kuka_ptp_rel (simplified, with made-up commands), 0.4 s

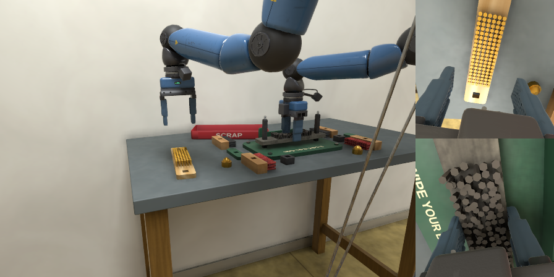R joints -29 15 72 0 -88 -61, 473 0 863, 0 0 -100, 100 -1 0, 51. L joints 24 13 92 0 -105 -32, 477 394 954, 0 0 -100, -13 -99 0, 71. Torso joints 812. Base. Camera -257 553 1083, 92 -31 -25, -33 -94 -3

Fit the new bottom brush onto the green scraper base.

R: PTP_REL {A1 0.06, A2 -0.09, A3 14.39, A4 0.01, A5 -14.33, A6 -0.10}
R: GRIP(40.7)
L: PTP_REL {A1 0.00, A2 -0.26, A3 -12.25, A4 -0.01, A5 12.48, A6 -0.02}
